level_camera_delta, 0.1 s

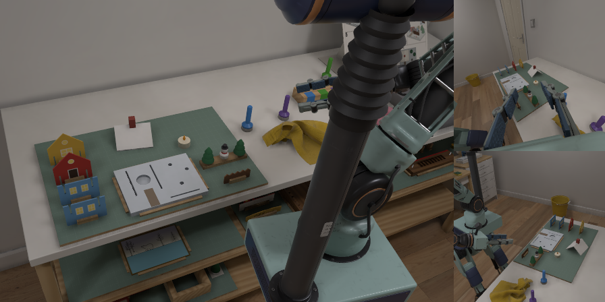R 256 633 950, -93 35 7, 1 -15 99, 60. Base. Camera 884, 6 66 75, 100 -8 0

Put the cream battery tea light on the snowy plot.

R476508501510490488501 B500500500
